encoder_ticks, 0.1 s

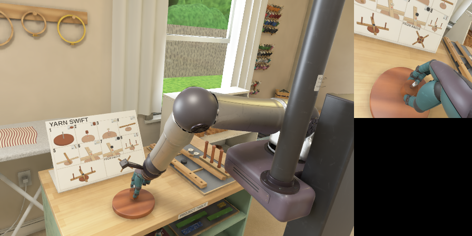R joints -93 81 -41 100 -20 -4 122, 395 374 843, 5 20 -98, 98 -19 1, 26, tips 16 26 124, 24 67 126, 6 66 125, -10 42 56, -22 41 51. Torso joints 841. Camera -418 611 1479, 85 -40 -35, -40 -91 9
992,2974,1582,3181,1818,2001,3441,26,16,26,124,24,67,126,6,66,125,-10,42,56,-22,41,51,841

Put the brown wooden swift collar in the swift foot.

991,2999,1583,3166,1830,1997,3446,11,20,53,115,22,51,121,6,56,120,-10,43,56,-21,41,51,841
